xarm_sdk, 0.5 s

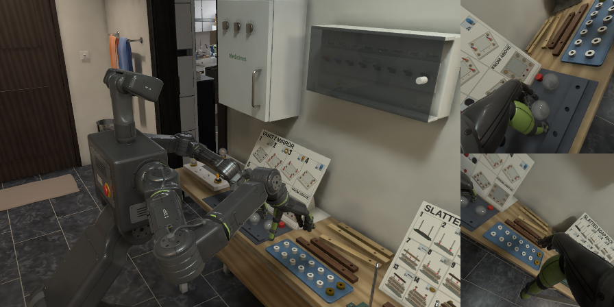R 321 -443 207, -1 0 -100, 100 -1 -1, 96, tips 15 -12 123, 21 106 124, 4 106 125, -13 107 122, -28 104 102. L 461 -110 34, 0 0 -100, -85 52 0, 33, tips 15 -13 125, 15 -80 126, 7 -44 74, -10 -40 66, -21 -39 60. Base. Camera -329 -1118 831, 51 77 -38, 83 -56 0
right.set_servo_cartesian([321.4, -442.7, 207.1, -179.3, -0.2, 89.5])
right.set_gripper_position(850)
right.move_thumb(15.0, -12.0, 123.1)
right.move_index(21.1, 105.7, 124.2)
right.move_middle(4.0, 106.2, 125.3)
right.move_ring(-12.5, 106.7, 121.6)
right.move_little(-28.2, 104.4, 102.2)
left.set_servo_cartesian([460.6, -110.1, 34.1, 179.8, -0.1, -121.3])
left.set_gripper_position(296)
left.move_thumb(14.6, -13.3, 124.8)
left.move_index(15.4, -80.0, 125.6)
left.move_middle(6.6, -43.6, 74.1)
left.move_ring(-9.8, -39.9, 66.2)
left.move_little(-21.2, -39.5, 59.7)
base.move(0.0, 0.0, 0.0)

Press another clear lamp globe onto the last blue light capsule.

right.set_servo_cartesian([321.5, -442.7, 207.1, -179.3, -0.2, 89.5])
right.move_thumb(14.9, -11.9, 123.1)
left.set_servo_cartesian([460.5, -110.3, 34.2, 179.8, -0.2, -121.3])
left.set_gripper_position(82)
left.move_thumb(15.2, -21.3, 124.9)
left.move_index(15.3, -70.3, 125.6)
left.move_middle(6.6, -43.6, 74.2)
left.move_ring(-9.9, -39.8, 66.2)
left.move_little(-20.8, -39.5, 58.9)
base.move(-0.2, 0.1, 0.0)
